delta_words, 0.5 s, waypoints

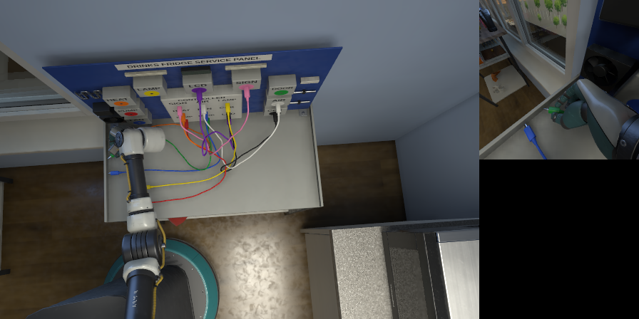R -412 1254 253, -42 81 -41, -57 11 81, 3, tips 15 34 125, 16 59 126, 6 43 74, -10 40 66, -22 39 60. Base. Camera 1270, 0 98 18, 100 0 0

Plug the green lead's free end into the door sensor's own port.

R right 2 up 3 near 4 tipnear 1 close 3t502516494i502484494m500500496r500500496l501500497 B500500500
